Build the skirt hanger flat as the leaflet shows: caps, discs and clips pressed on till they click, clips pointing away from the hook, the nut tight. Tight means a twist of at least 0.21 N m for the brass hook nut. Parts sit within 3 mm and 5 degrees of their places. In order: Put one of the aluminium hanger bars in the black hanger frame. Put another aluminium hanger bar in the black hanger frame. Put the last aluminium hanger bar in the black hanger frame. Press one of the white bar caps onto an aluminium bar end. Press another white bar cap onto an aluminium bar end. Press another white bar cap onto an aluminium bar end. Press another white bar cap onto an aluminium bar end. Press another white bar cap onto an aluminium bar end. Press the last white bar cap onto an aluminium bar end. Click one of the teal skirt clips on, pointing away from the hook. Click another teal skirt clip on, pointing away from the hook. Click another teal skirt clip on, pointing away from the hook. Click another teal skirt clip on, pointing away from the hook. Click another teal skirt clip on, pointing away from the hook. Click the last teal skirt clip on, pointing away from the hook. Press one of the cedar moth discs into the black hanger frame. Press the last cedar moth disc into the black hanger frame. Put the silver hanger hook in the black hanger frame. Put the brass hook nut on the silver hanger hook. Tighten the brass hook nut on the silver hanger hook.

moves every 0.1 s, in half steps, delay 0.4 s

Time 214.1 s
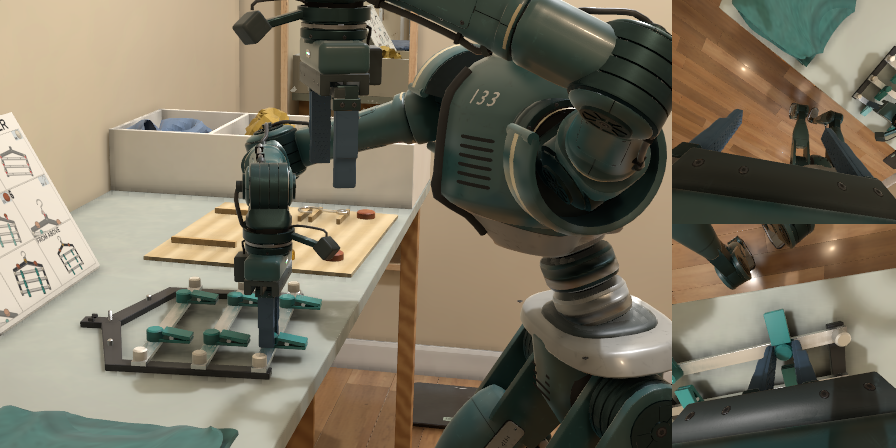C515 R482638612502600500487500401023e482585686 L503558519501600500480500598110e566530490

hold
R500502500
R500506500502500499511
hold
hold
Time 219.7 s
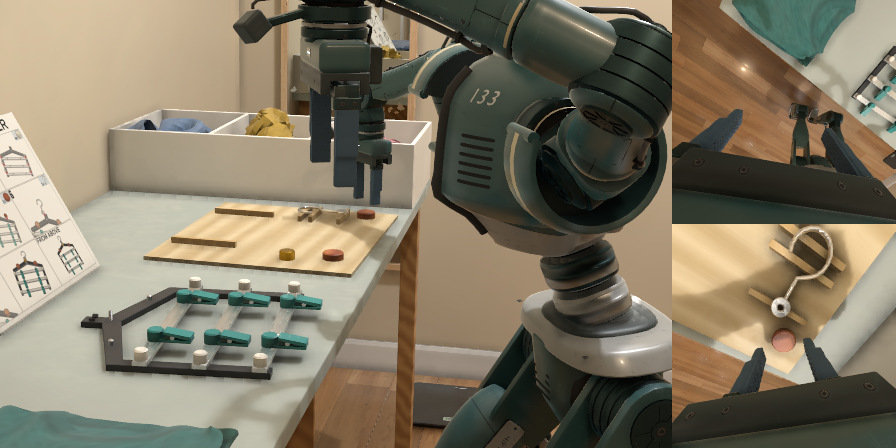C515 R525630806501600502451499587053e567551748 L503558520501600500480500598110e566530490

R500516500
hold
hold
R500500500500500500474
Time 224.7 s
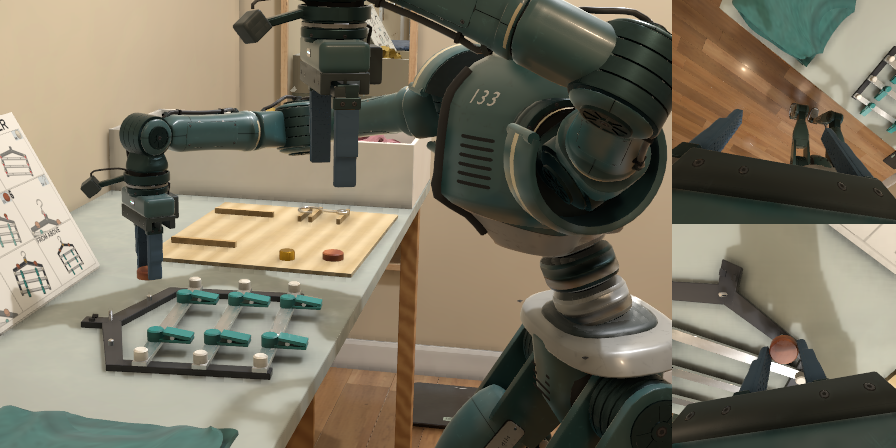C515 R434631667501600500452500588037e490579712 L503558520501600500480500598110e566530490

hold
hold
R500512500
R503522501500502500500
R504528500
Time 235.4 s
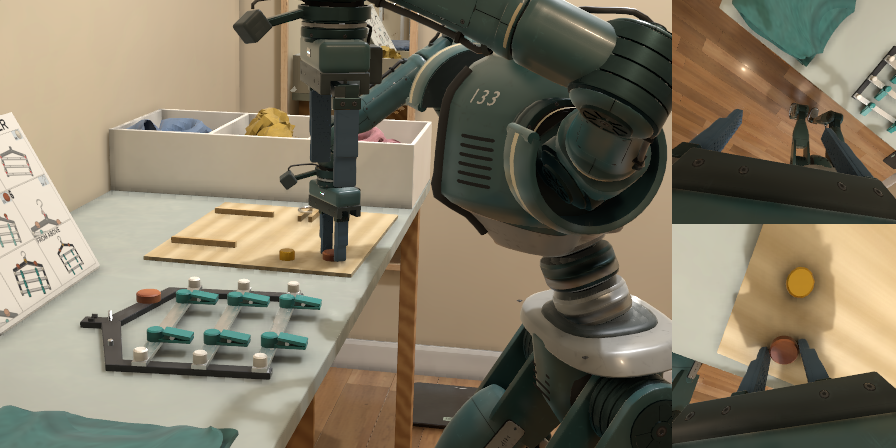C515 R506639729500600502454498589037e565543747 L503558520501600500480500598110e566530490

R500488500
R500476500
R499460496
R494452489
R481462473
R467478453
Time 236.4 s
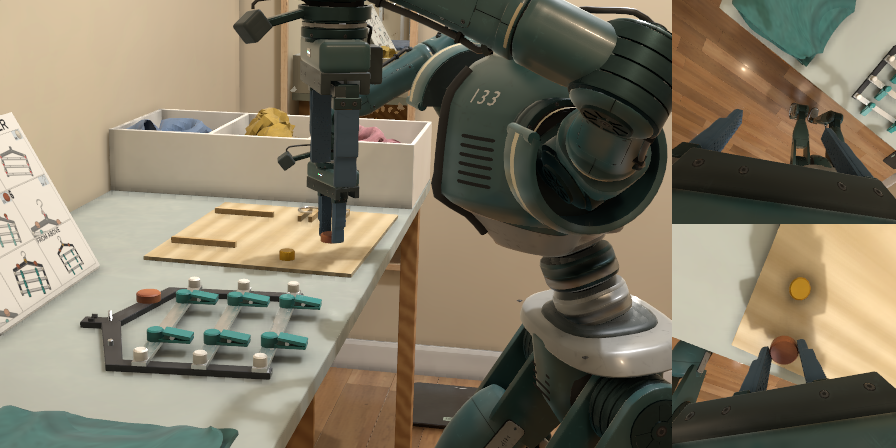C515 R505630727500600502454498589037e567542746 L503558520501600500480500598110e566530490

R432498404
R432498404
R434498403
R434498403
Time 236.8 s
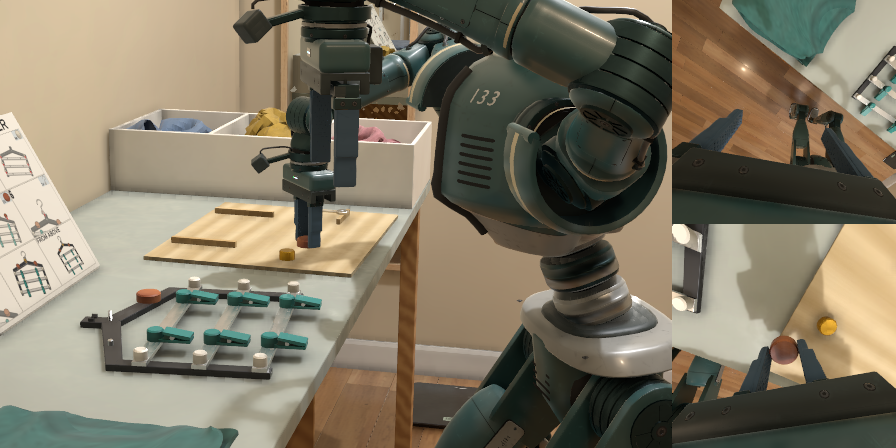C515 R493629710500600502454499589037e551551749 L503558520501600500480500598110e566530490

R434498403e391554437
R433496401
R433496401
R433498401
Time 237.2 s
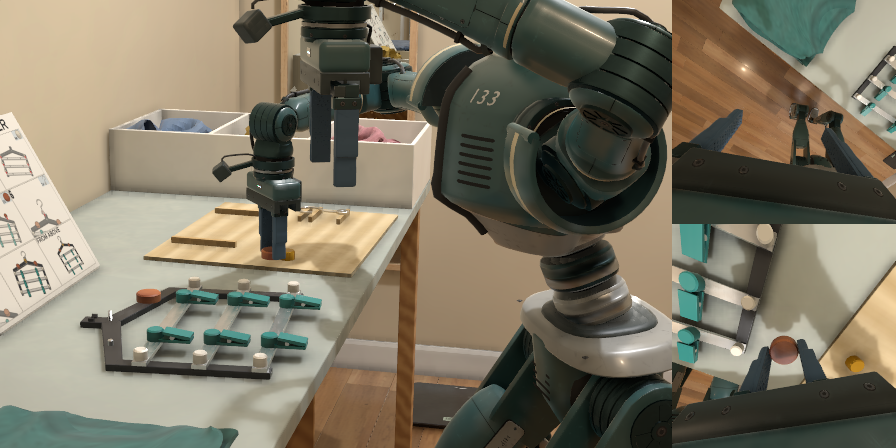C515 R480629692501600501454499589037e526567745 L503558520501600500480500598110e566530490

R434500403
R434498403
R435498403
R435498403
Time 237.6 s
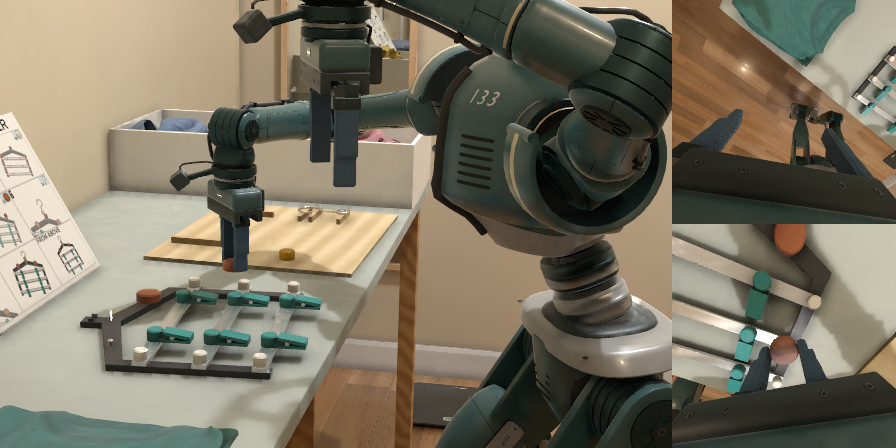C515 R464628669501600501454500589037e505577730 L503558520501600500480500598110e566530490

R433498401498498501500
R433498401
R434500405
R438500410
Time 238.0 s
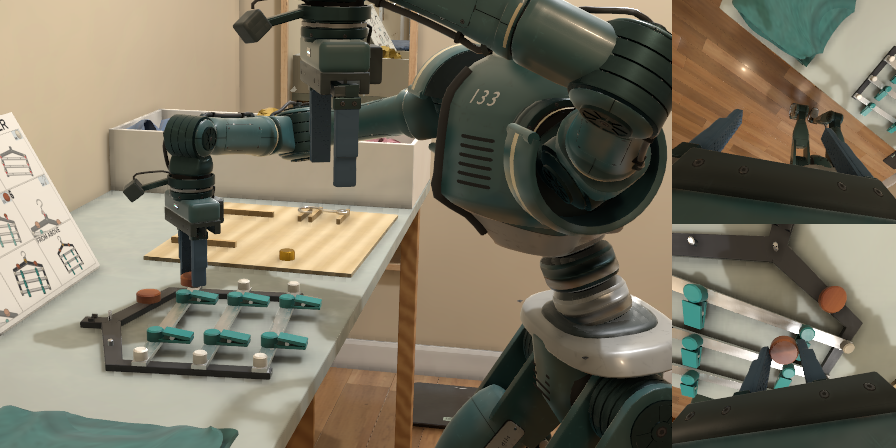C515 R450629649502600501454500589037e489581710 L503558520501600500480500598110e566530490

R448510425
R459520443
R473526468
R485524484
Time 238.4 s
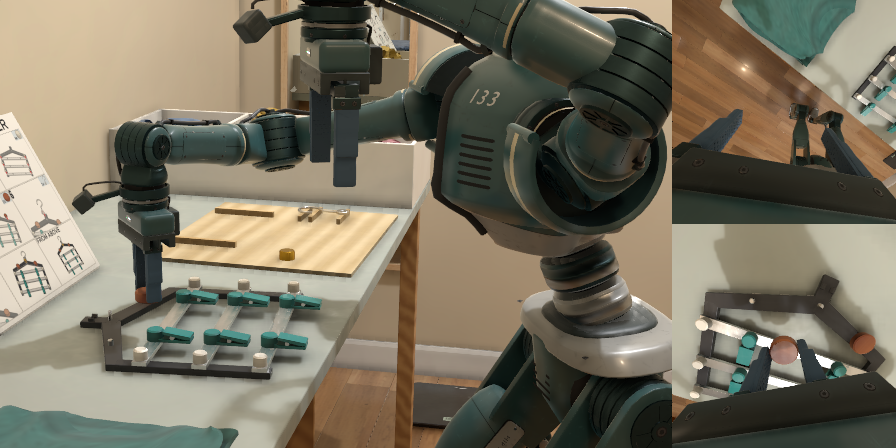C515 R437629629502600500454501589037e480580687 L503558520501600500480500598110e566530490

R494516496
hold
hold
hold
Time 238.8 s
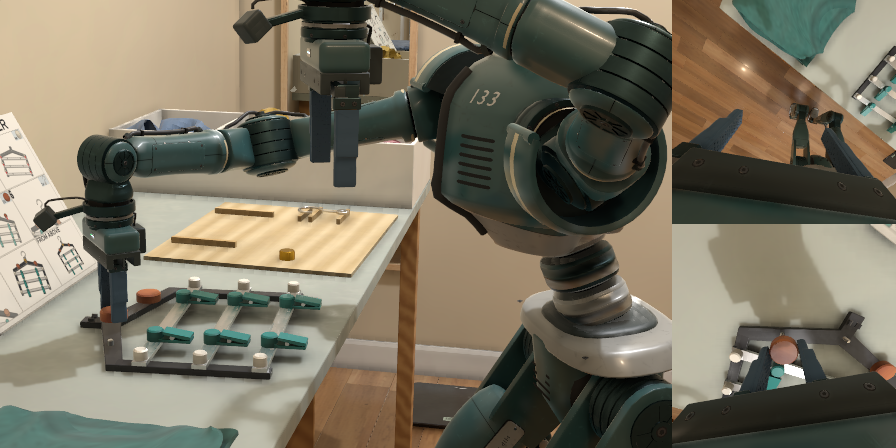C515 R429631617502600501454501589037e479579669 L503558519501600500480500598110e566530490

hold
R500512500500502500500e501500502
R500522500e500502500
R499526503
R500522500
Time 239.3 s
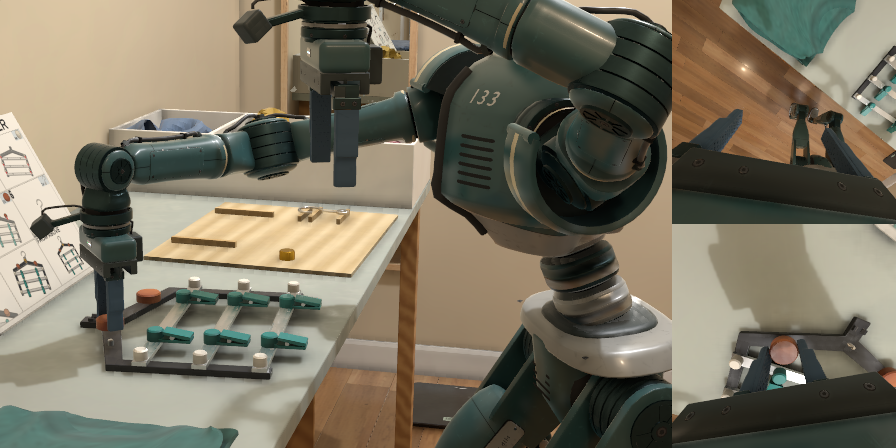C515 R428634616501600500453500588037e479579668 L503558520501600500480500598110e566530490

R500520500
R500516500
R500510500
hold
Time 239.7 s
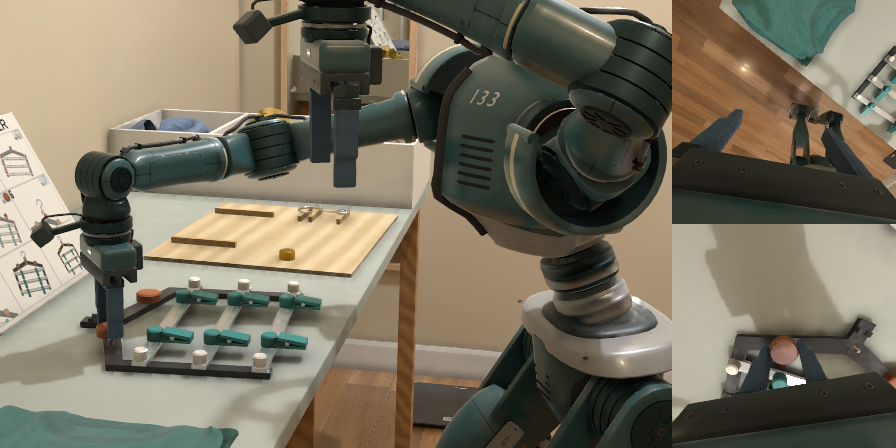C515 R427637616501600500454500589037e479580668 L503558520501600500480500598110e566530490

hold
R500504500500500500510
R500504500500500500509
R500502500
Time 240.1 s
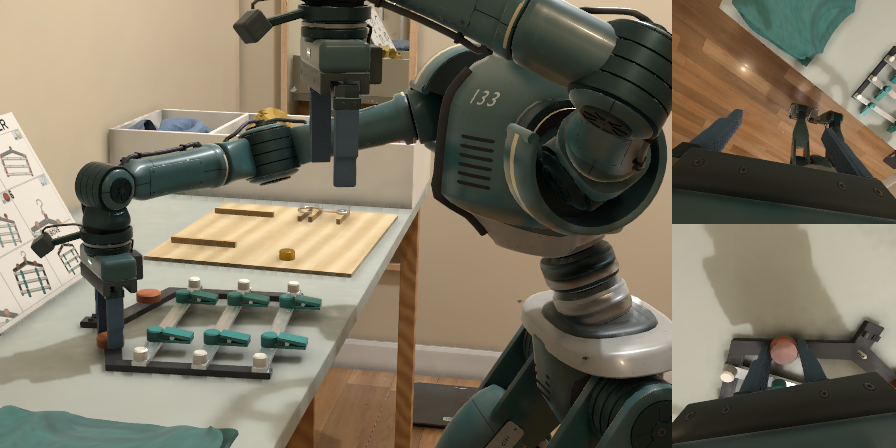C515 R427640616501600500454500589037e479581668 L503558520501600500480500598110e566530490

hold
R500490500
R500474500500502500500
R501470502500502500474
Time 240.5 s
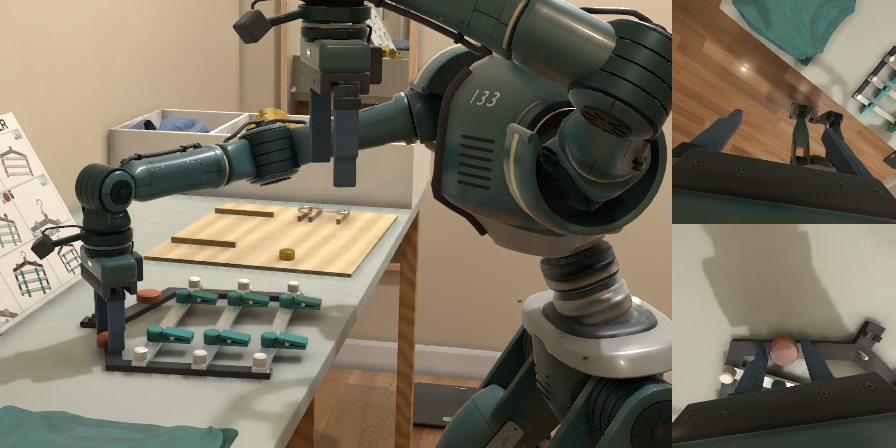C515 R427641616501600500454500589046e479582668 L503558520501600500480500598110e566530490

hold
R500496500
hold
hold
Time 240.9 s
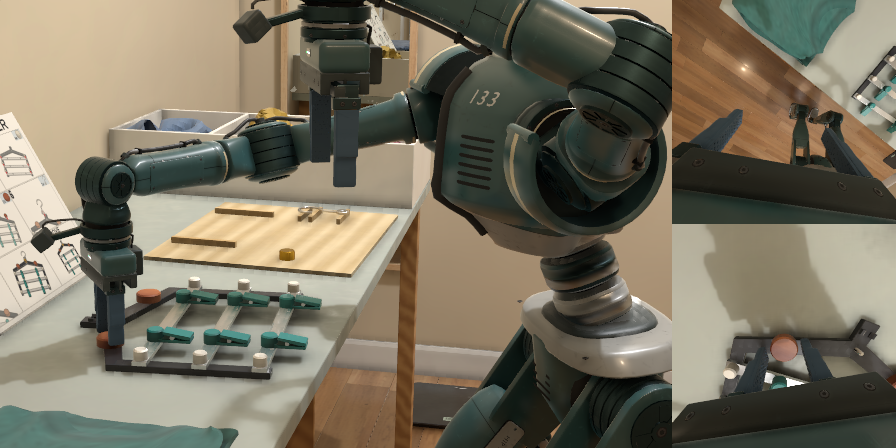C515 R427639616501600500455500589046e479581668 L503558520501600500480500598110e566530490

hold
R500506500
R500516500
R500526500
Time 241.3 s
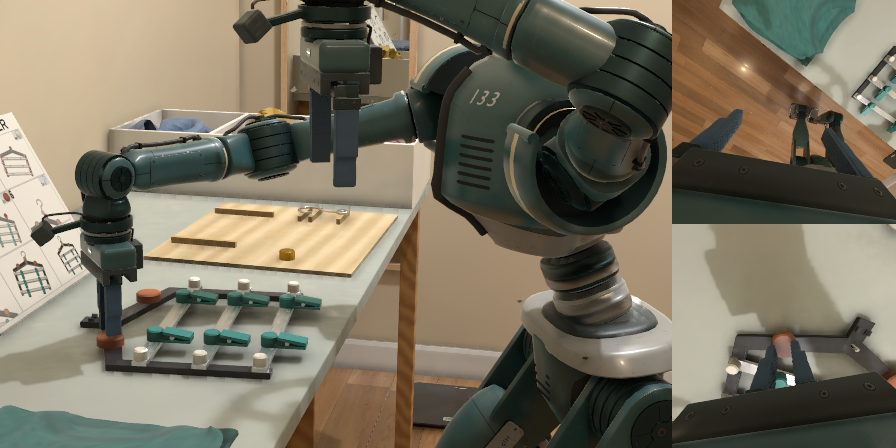C515 R428636616501600500455500589020e479580669 L503558520501600500480500598110e566530490

R500528500
R500532500
R500532500
R500526500
R500514500
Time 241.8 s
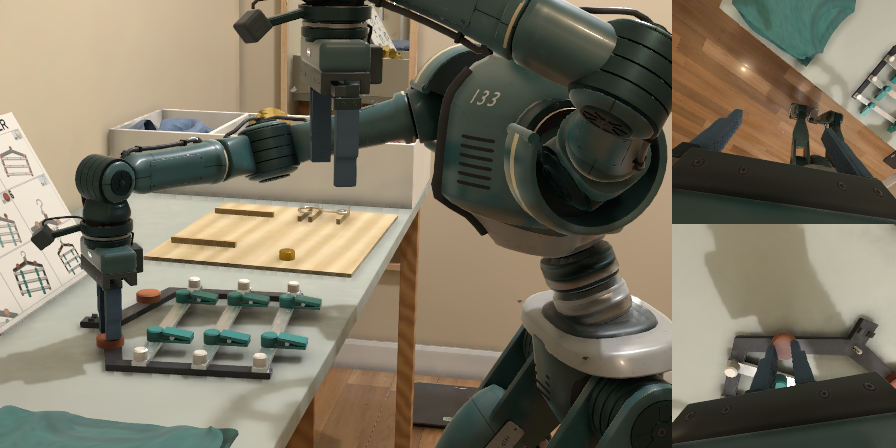C515 R427638616501600500455500589020e479581668 L503558520501600500480500598110e566530490

R500504500
R500494500
R500490500500500500526
hold
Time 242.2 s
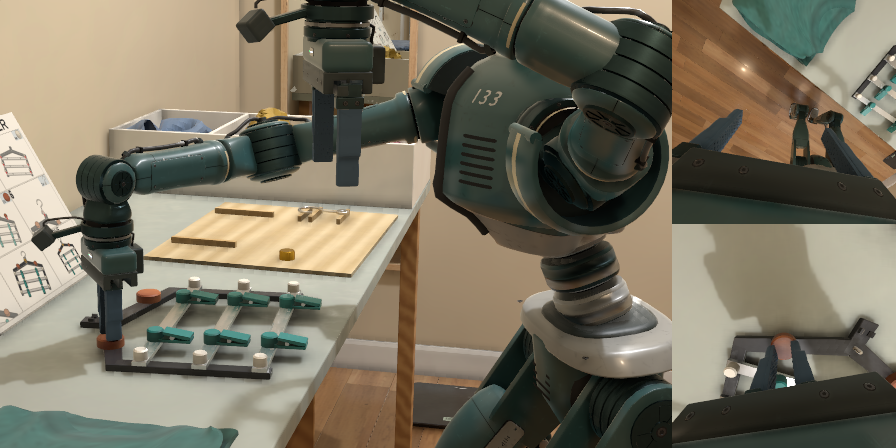C515 R428638616501600500455500589020e479581668 L504558520501600500480500598110e566530490

hold
hold
hold
hold
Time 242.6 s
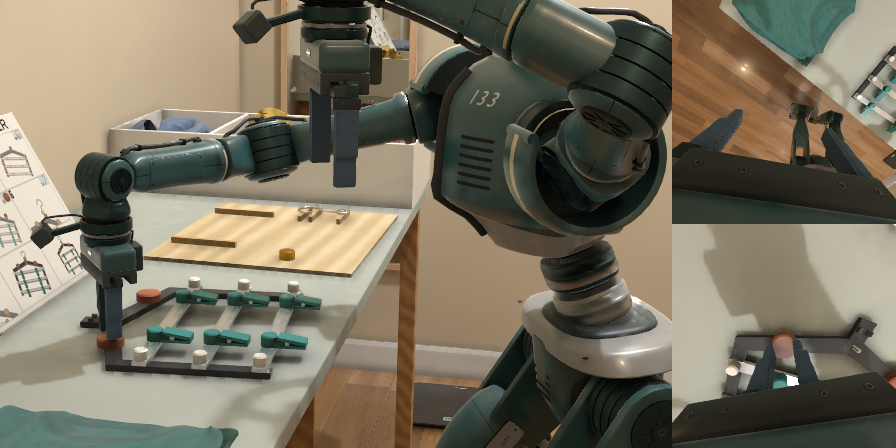C515 R428637616501600501455500589029e479580668 L503558519501600500480500598110e566530490

R500508500
R500522500
R500526500500500500482
hold
hold
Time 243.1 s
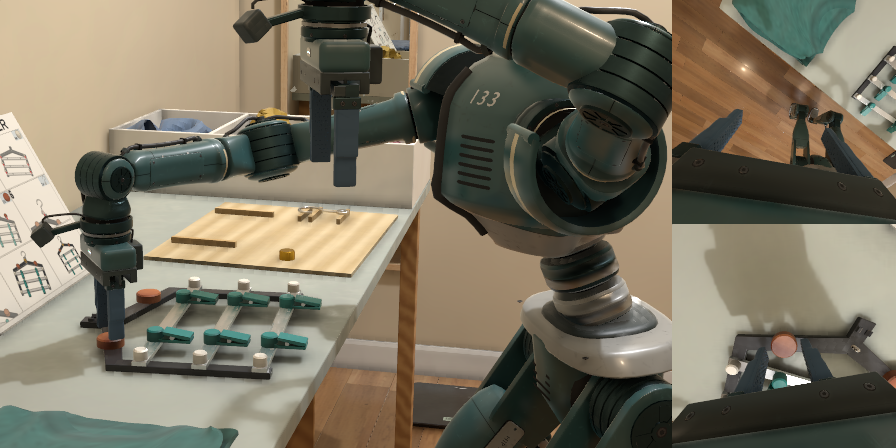C515 R428637616501600500455500589046e479580668 L503558520501600500480500598110e566530490

hold
R500498500
R500492500
R500490500
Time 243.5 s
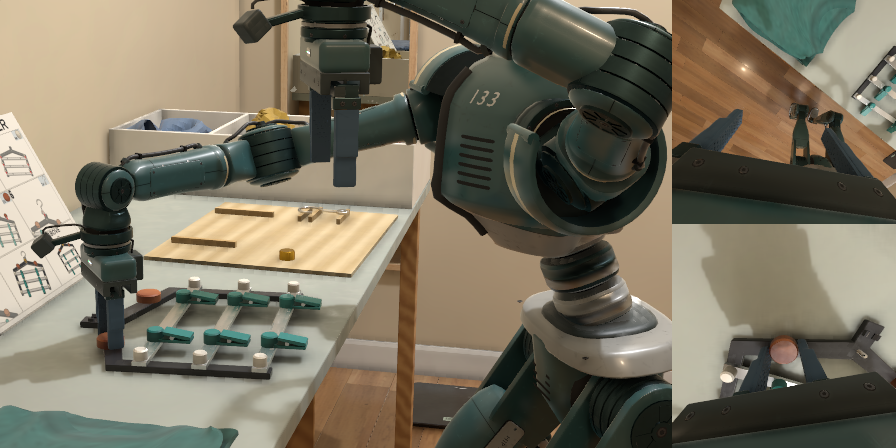C515 R428641616501600501455500589037e479582668 L503558520501600500480500598110e566530490

R500490500
hold
hold
hold
hold
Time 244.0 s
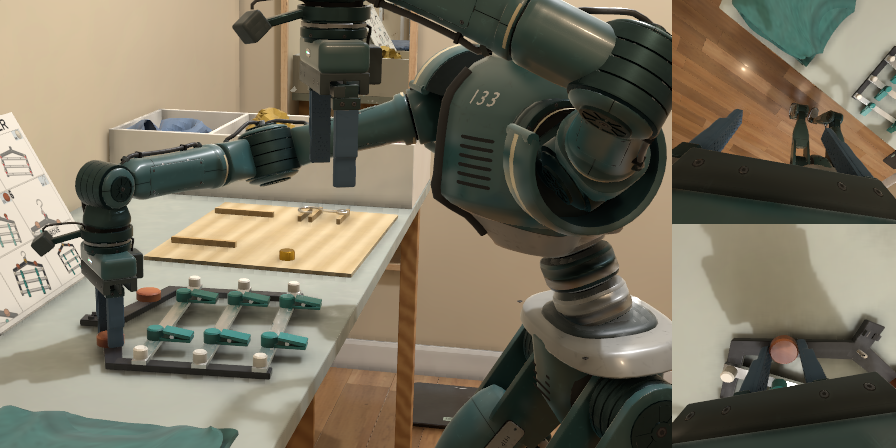C515 R428640616501600501455500589037e479582668 L503558520501600500480500598110e566530490

R502500499
R502504499498500501511
R500504500
hold
R500502500
R502500499
R502490499
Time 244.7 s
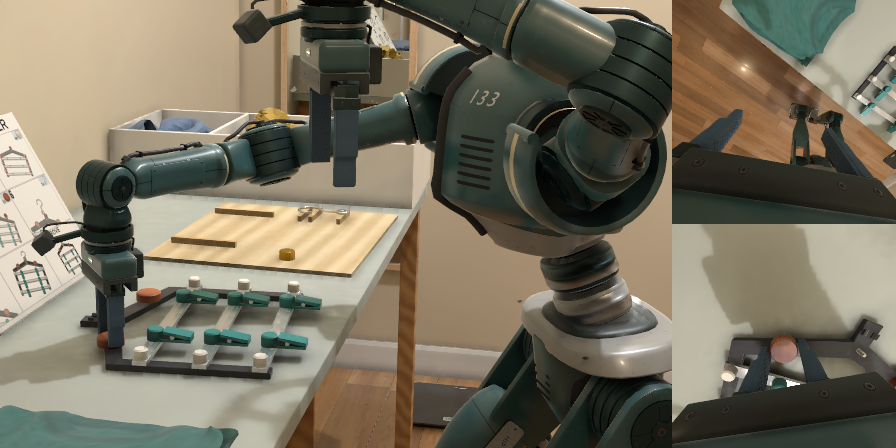C515 R428640616501600500455500589043e479582668 L503558520501600500480500598110e566530490

R501476502
R502452506
R506438517502500499493
R516444537502502499500e494474547
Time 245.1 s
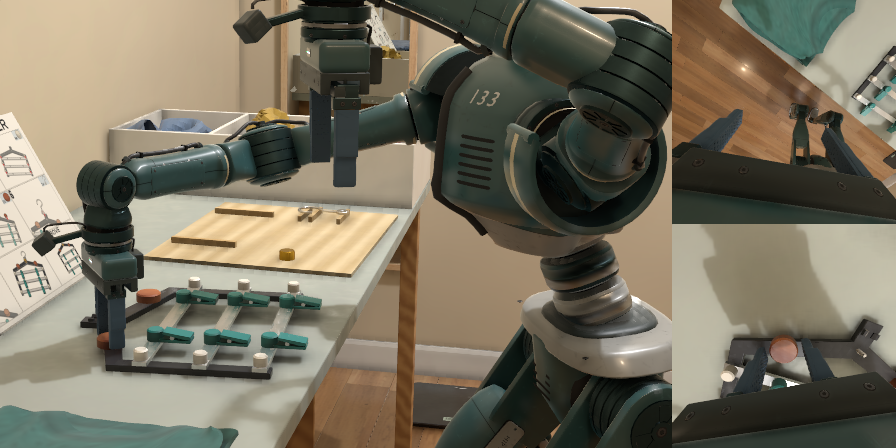C515 R428640616501600500455500589048e479582669 L503558520501600500480500598110e566530490

R526462558
R536482583499504498500
R543496597499506498500
R547502606500508500500
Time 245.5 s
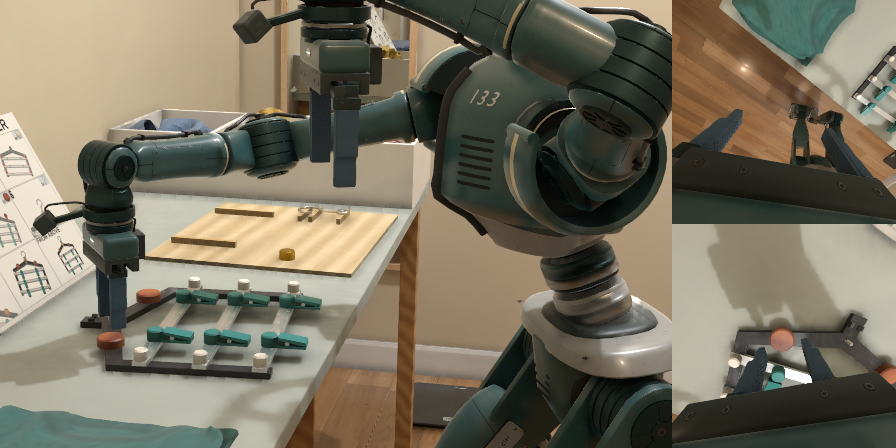C515 R428631617501600500455500589043e479579671 L503558520501600500480500598110e566530490

R549504608500508500500
R549504608501508497500
R547504608501510497500
R547502608499512498500
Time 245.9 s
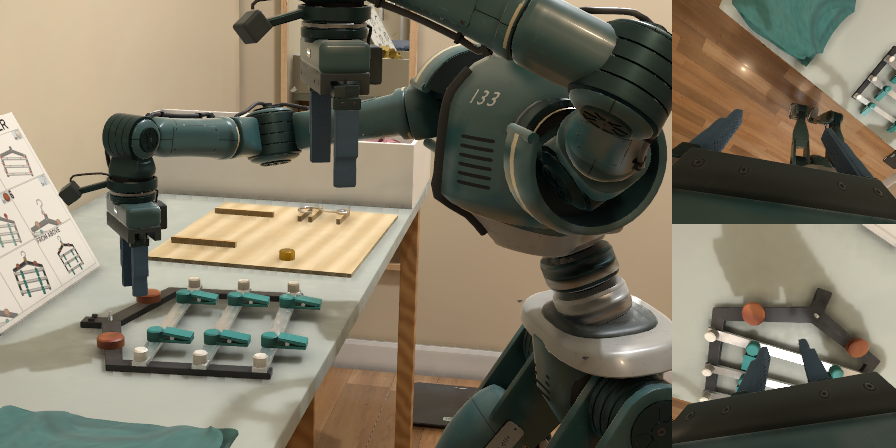C515 R435626633501600500458500591041e481578690 L503558520501600500480500598110e566530490

R549502608499514498500
R549504608502514499500e572476588
R547504608502516499500
R547502608502516499500
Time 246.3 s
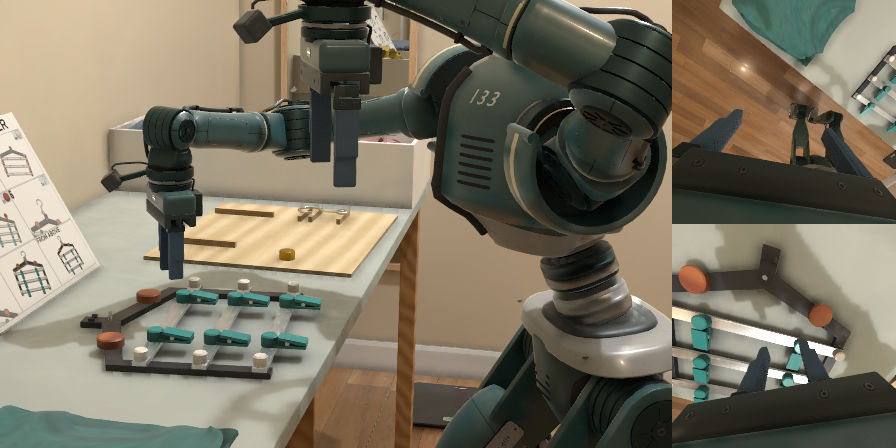C515 R445626655501600501463500593041e490580712 L503558520501600500480500598110e566530490

R548502606499516498500
R548502606499516498500
R547502608499516498500
R547502606502516499500
